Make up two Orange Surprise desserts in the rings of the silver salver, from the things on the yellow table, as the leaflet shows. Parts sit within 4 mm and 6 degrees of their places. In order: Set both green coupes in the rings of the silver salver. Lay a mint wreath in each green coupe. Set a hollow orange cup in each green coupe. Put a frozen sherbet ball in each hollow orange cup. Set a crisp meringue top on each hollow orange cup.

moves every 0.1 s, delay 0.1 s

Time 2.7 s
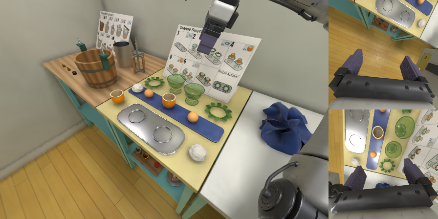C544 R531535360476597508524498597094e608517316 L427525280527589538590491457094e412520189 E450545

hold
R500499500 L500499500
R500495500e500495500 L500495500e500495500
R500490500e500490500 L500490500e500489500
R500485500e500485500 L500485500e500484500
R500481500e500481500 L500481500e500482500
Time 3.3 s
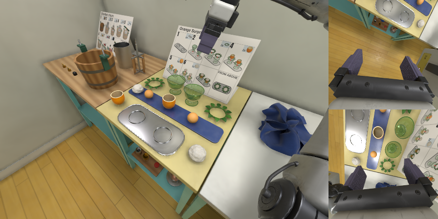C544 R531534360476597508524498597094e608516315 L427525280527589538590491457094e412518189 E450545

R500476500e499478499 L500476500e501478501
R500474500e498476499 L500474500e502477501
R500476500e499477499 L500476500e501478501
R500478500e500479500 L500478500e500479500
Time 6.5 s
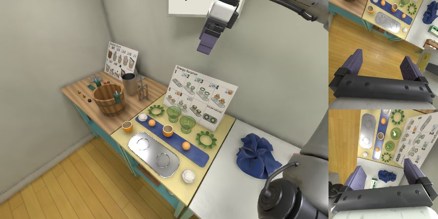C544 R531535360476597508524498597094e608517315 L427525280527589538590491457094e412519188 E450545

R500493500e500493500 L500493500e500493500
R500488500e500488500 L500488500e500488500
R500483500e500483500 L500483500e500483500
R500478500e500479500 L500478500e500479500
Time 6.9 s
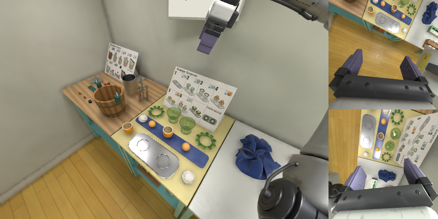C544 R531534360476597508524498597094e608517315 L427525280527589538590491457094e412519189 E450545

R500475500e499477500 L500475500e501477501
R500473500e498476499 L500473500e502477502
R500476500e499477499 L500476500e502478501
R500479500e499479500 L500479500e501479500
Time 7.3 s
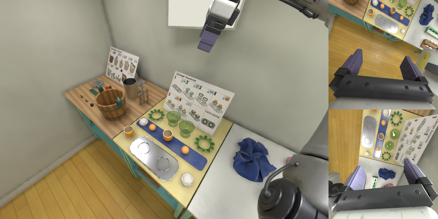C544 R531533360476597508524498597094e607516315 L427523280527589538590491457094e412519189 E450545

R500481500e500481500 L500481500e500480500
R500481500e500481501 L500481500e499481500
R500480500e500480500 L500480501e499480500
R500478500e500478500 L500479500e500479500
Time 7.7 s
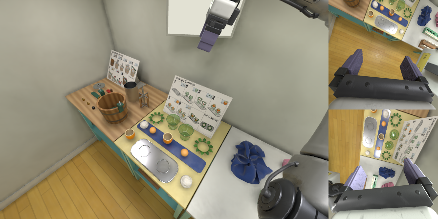C544 R531533360476597508524498597094e607517315 L427524280527589538590491457094e412519189 E450545

R500479500e500479500 L500479500e500479500
R500481500e500480500 L500480500e500480500
R500481500e500480500 L500481500e500480500
R500479500e500479500 L500480500e500479500
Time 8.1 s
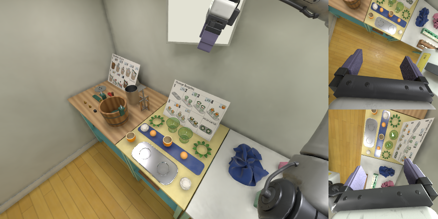C544 R531533360476597508524498597094e607516315 L427524280527589538590491457094e412519189 E450545

R500478500e500478500 L500478500e500478500
R500478500e500478500 L500477500e500478500
R500478500e500479500 L500478500e500479500
R500479500e500479500 L500479500e500479500
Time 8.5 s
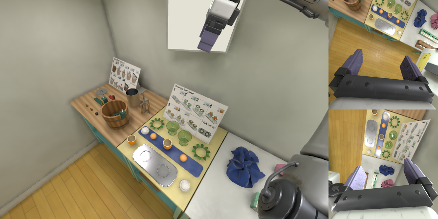C544 R531533360476597508524498597094e607516315 L427524280527589538590491457094e412519189 E450545

R500480500e500479500 L500480500e500479500
R500480500e500479500 L500480500e500479500
R500480500e500480500 L500480500e500480500
R500480500e500480500 L500480500e500480500
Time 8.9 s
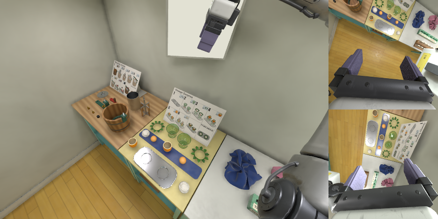C544 R531533360476597508524498597094e607516315 L427524280527589538590491457094e412519189 E450545

R500480500e500480501 L500480500e500480500
R500481500e500480501 L500481500e499480500
R500484500e502482501 L500484500e498481499
R500489500e502486501 L500489500e498485498
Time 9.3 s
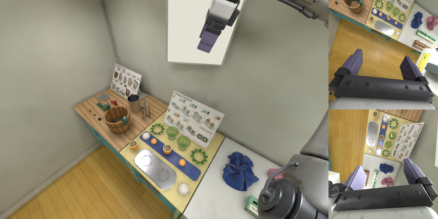C544 R531534360476597508524498597094e608517315 L427525280527589538590491457094e412519189 E450545

R500494500 L500494500
hold
hold
B501500499
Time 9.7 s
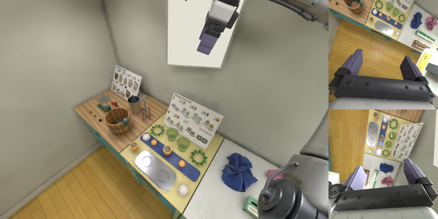C544 R531535360476597508524498597094e608517315 L427525280527589538590491457094e412519189 E450545

B502500494
B505500487
B508500480
B511500473
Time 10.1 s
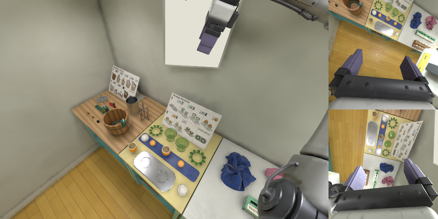C544 R531534360476597508524498597094e608517315 L427525280527589538590491457094e412519189 E450545

B513501467
B516501461
B519501455
B523503449
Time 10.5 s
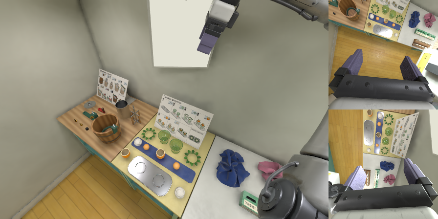C544 R531534360476597508524498597094e608517315 L427525280527589538590491457094e412519189 E450545

B526505443
B528505438
B531507433
B533510429
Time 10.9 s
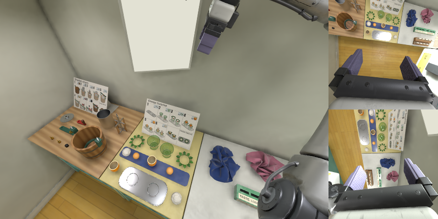C544 R531534360476597508524498597094e608517315 L427525280527589538590491457094e412519189 E450545

B535512426
B537515423
B538518420
B539521417
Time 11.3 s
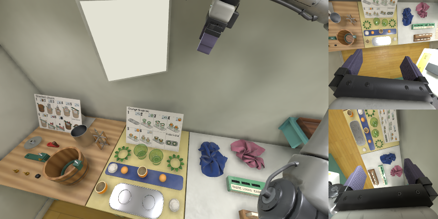C544 R531535360476597508524498597094e608517316 L427525280527589538590491457094e412519189 E450545

B538524415
B537528414
B536530414
B535532414
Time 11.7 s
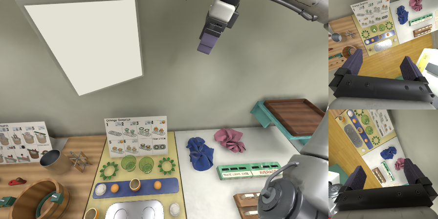C544 R531535360476597508524498597094e608517316 L427525280527589538590491457094e412519189 E450545

B532534414
B529535414
B526536416
B522536418
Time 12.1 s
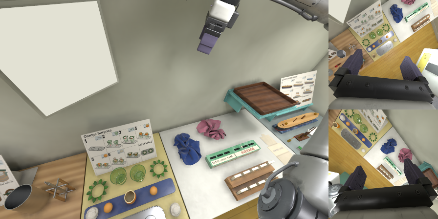C544 R531534360476597508524498597094e608517315 L427525280527589538590491457094e412519189 E450545

B519535422
B516534425
B513533428
B511531432
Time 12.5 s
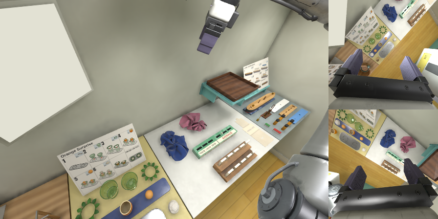C544 R531534360476597508524498597094e608517315 L427525280527589538590491457094e412519189 E450545

B508528436
B505525441
B504522447
B503520453
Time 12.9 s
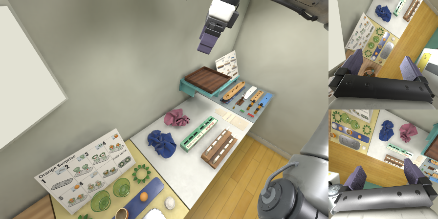C544 R531534360476597508524498597094e608517315 L427525280527589538590491457094e412519189 E450545

B502517459
B501514465
B500511471
B500509477
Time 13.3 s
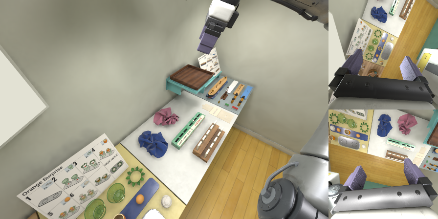C544 R531534360476597508524498597094e608517315 L427525280527589538590491457094e412519189 E450545

B500506484
B500503492
R500500500
hold
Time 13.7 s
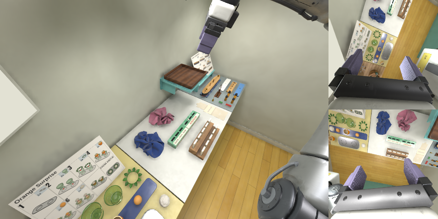C544 R531534360476597508524498597094e608517315 L427525280527589538590491457094e412519189 E450545

hold
hold
E506502
E527510
E558522
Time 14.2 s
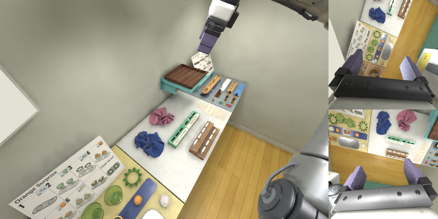C545 R533534359476597509525498597094e609517314 L428525281527589538590491456094e411519190 E450545

E592535
E620546
E635552
E637553
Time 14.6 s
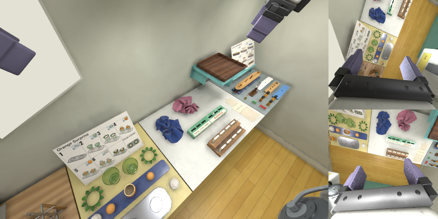C553 R579531340481597517560498580094e633514269 L453522306539589525566491426094e403516228 E472553

E623547
E597537
E561523
hold
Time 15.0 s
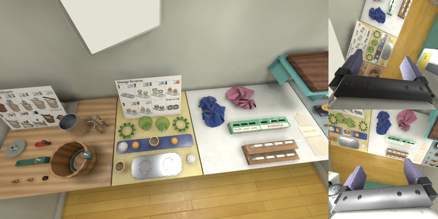C564 R622528291492597524591498541094e634511203 L495519323546589503522491403094e413513279 E501565

hold
hold
hold
hold
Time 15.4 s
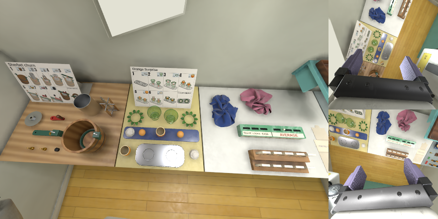C566 R625528283494597525594498534094e632511195 L501519324546589500515491402094e417513285 E505566

hold
R499504503503498504500 L500502501501503497500
R499509507506495508500 L499505502502506494500
R498516513511492514500 L498510504502508490500
R496521517515490518500 L498515505503511487460
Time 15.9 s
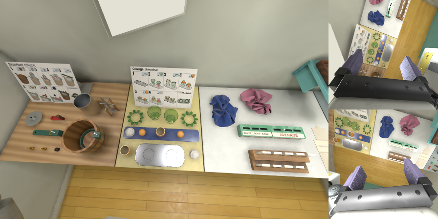C566 R625531286481593532591505541094e637518195 L501521325554584498507493401094e413517287 E505566

R496525520518489521500 L498521507504512483460
R496526521520489523500 L497526508504512481460
R496527523521490524500 L497532509504511479500
R496528524521493523460 L497537509504509477460
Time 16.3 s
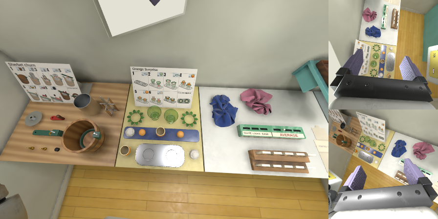C566 R623542295447569550579519558094e647543197 L500531328573568492489500401082e403534292 E505566

R497532526522497523460 L497542510503505477460
R496536528522501523460 L496546511502502478464e475556500
R495542532521504523500 L496547511501498479500e477553496
R494546534519508523460 L496547512499495481500
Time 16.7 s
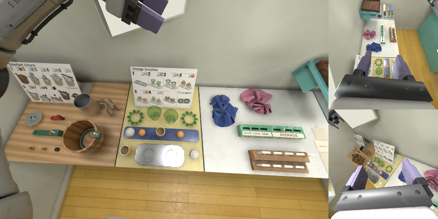C566 R621558307430529565572525565077e649572200 L498550333591541491487508401046e393557292 E505566

R491550534515510521461 L495547512498493483500
R487551533511511518500 L495548512498491485500
R485552532507512515500 L495548511498490487500
R482553530503512513500 L495548511497489488500
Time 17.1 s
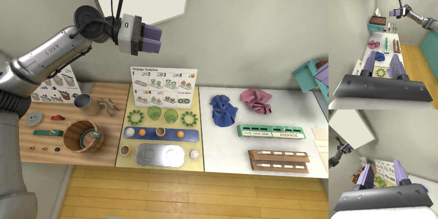C566 R616579321438498578573534559041e643600206 L496571338598519502501507400037e387578288 E505566

R478553529500511511500 L494549511496487490500
R475552527498509509500 L494549511495486492500
R471552525496508507500 L494550511494486493500
R469551523494507505500 L494550511494485495500
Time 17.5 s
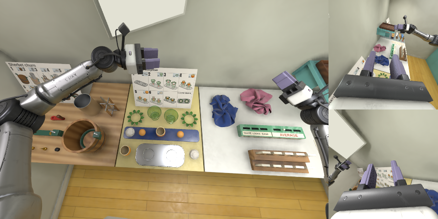C566 R606601333450492586575545548038e633617212 L494592342598507520521499402037e385595282 E505566

R466551521492506504500 L494551510493484497500
R463550520492505503500 L493551509492484498500
R460548517491504501500 L492552508492485500500
R458548515490503499500 L492552507492485501500
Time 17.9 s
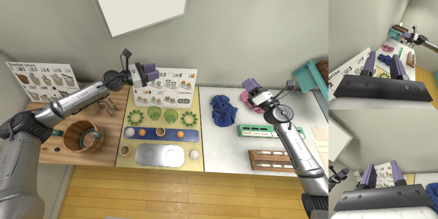C566 R589623341457500590576554536038e628622220 L491614346591508541542488410037e385605276 E505566

R457547513490502498500 L492552507491485502500
R456547510489501497500 L492552506490485503500
R454547507488499496500 L491552505490485505500
R455546505488498494500 L491553504489485506500e506494509
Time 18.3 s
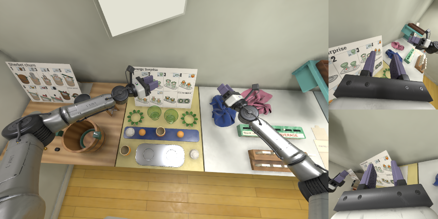C566 R570642346459515590579555527038e628614235 L487636349579518558561478424037e386606277 E505566

R452547501488497492500 L491554502488486507500e509495511
R451547498488497490500 L490555500487486508500
R452547496488496488500 L490552500488487509500
R452548494489494486500 L490553499487488510500
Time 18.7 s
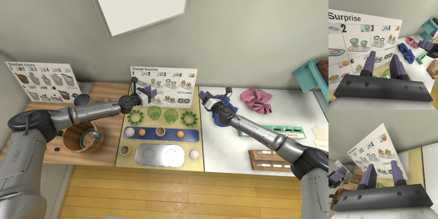C566 R550662346458535584585548522038e619609253 L483658349563537568578474443037e391604281 E505566

R454549490489493484500 L490553498487488510500
R455548488489493483500 L491550497487489510500
R461543488490494483500 L492546496488490509500
R468537489491495485500 L492540497489491508500
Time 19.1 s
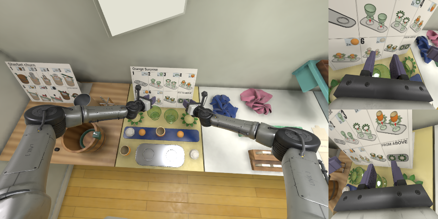C566 R532681342462557573592530524038e603607269 L479680348545557568589476461037e399605286 E505566

R477526491494496489500 L494531497491493507500
R486516494496497492500 L496521498494495505500
R494508497 L498511499
hold
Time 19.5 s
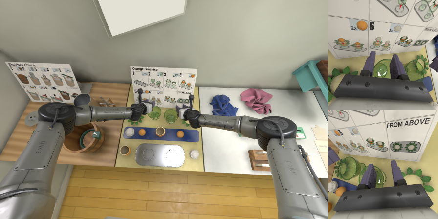C566 R525689339466565568594520527038e594606276 L477690347536566566593480470037e405607288 E505566

L500500500499500501500
hold
L501499500500500500500
L500501499
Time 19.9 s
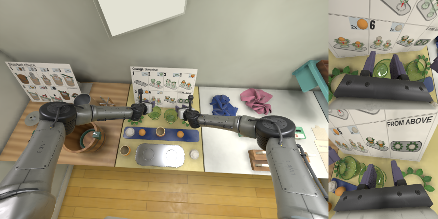C566 R525690339466566568594520527038e594606276 L477690347535567565593480470037e405606288 E505566

hold
R499501500 L499501500
R496502496 L499505497
R492504492 L497512492
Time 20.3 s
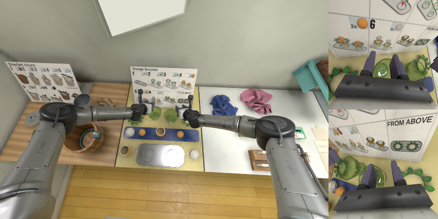C566 R524690338467566568594520527038e593607275 L477691347535567565593480470037e405607288 E505566

R491508491 L496521488
R492513494 L495527487
R495516496 L497529490
R498517497 L499527494
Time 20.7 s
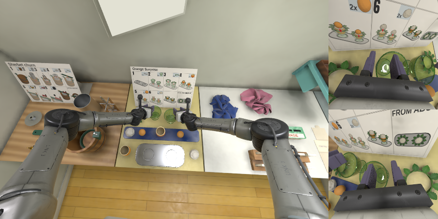C566 R521695336466566568594520527038e591611274 L475701342535567565593480470037e406615283 E505566

R499515498 L500522499
R499513499500499500462 L500517500500500500462
R500509500 L499509500
L499507500
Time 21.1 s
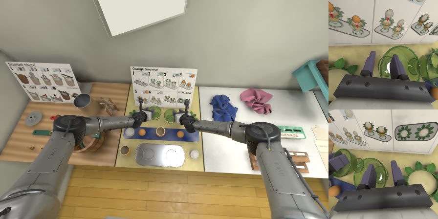C566 R520701335466566567594521528038e589616272 L475707341536567565593479470037e408620281 E505566

R501501500 L500506501
hold
hold
hold
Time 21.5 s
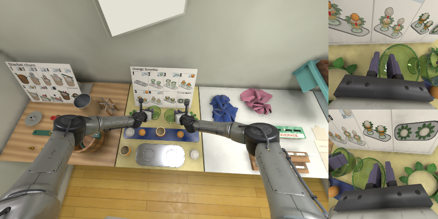C566 R521701335466566567594521528007e588616272 L476707341536568564593478470019e408619281 E505566

hold
hold
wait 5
L499503500
L499500500503500501514
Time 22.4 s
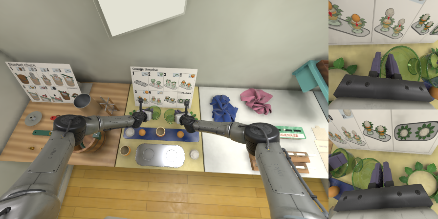C566 R521701335466566567594520528006e588616272 L476707341536568564593478470016e408619281 E505566

hold
hold
hold
L500502500501500501500
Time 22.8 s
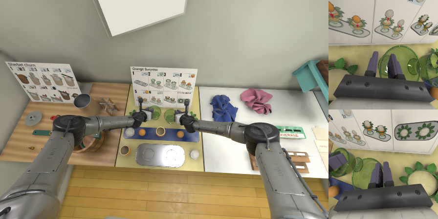C566 R521701335466566567594520528006e588616272 L475707342536567565593479470030e408619281 E505566

hold
L499500500
L497495500
L495488500
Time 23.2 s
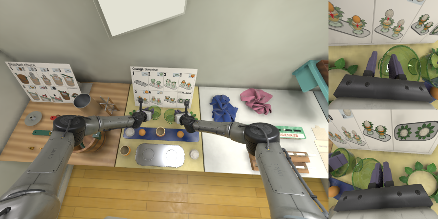C566 R521701335466566567594520528006e588616273 L475706342536567565593479470030e407619281 E505566

L494485501
L494486501500500500470
L497491500
hold
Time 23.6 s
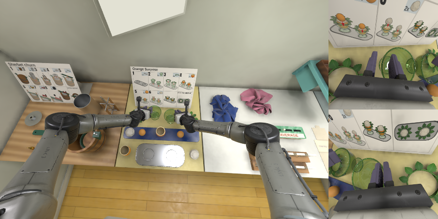C566 R521701335466566567594520528006e588616273 L473701342536567565593480470030e403615282 E505566

hold
hold
L500500500
hold
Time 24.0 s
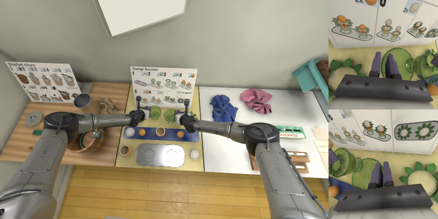C566 R521701335466566567594520528006e588616273 L473701342536567565593480470006e403615282 E505566

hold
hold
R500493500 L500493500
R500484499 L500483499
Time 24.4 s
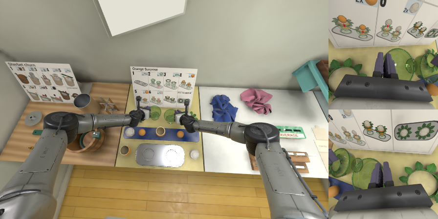C566 R521700335466566567594521528006e589615273 L473700341536567565593480470005e403614283 E505566

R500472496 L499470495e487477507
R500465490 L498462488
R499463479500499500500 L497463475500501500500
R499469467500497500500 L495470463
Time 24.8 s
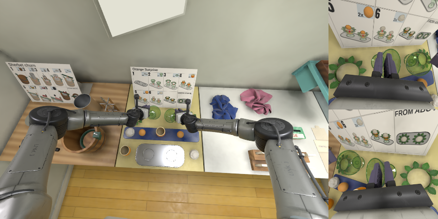C566 R520687330466566567594520528010e596606274 L472686336536567565593480469005e395604284 E505566

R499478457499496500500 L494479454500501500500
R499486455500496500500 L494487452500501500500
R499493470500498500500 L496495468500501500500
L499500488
